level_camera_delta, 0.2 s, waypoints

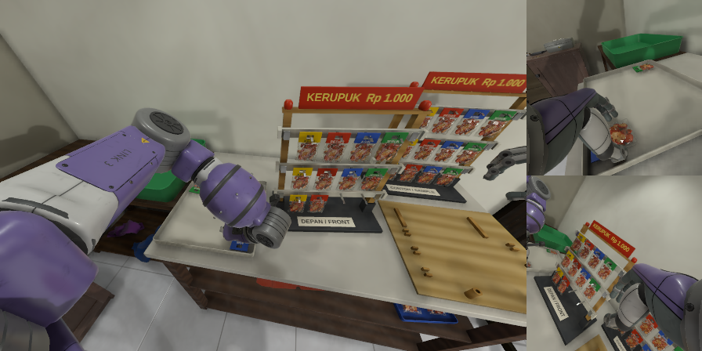R 462 229 245, -20 91 37, -44 -42 79, 30, tips 15 24 124, 21 69 125, 3 69 125, -12 70 121. L -70 513 326, 6 93 37, 99 0 -15, 56, tips 15 -11 124, 24 -83 126, 6 -82 125, -10 -40 66. Base. Head 29 40. Camera 1271, 0 64 76, 100 0 0

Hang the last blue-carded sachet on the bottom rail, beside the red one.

R500500500t500499500i500501500m500500500r499500501 L498513501500500500499t500500500i500500500r500500500 B500500500 E500500
